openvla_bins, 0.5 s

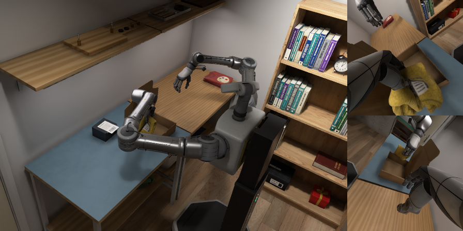R 63 -186 2164, -11 79 60, -76 32 -56, 57, tips 13 14 134, 25 87 136, 7 87 136, -12 88 132. L -161 30 1963, -18 85 50, -54 35 -77, 4, tips 17 -41 134, 25 -60 136, 7 -62 136, -12 -54 131. Base. Camera 2161, 10 -79 -60

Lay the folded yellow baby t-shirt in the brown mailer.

127 125 129 128 125 126 142 128 128 128 128 128 128 128 128 128 128 128 128 142 130 159 116 122 134 0 128 128 128 128 128 128 128 128 128 128 128 128 128 128 128
